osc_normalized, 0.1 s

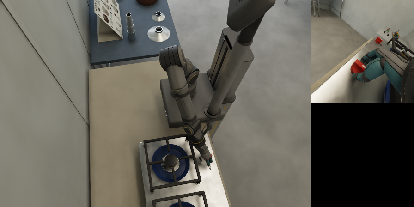R 27 380 111, -26 -3 -97, -12 99 0, 33, tips 14 16 104, 18 62 105, 4 61 105. Base. Camera 312 641 1181, -7 -49 -87, -98 17 -2

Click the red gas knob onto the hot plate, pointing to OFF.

[-0.002, 0.000, -0.007, 0.000, -0.001, 0.027, 0.56, 0.000, 0.000, 0.000, 0.000, 0.000, 0.000, 0.000, 0.000, 0.000, 0.000, 0.000, 0.000]
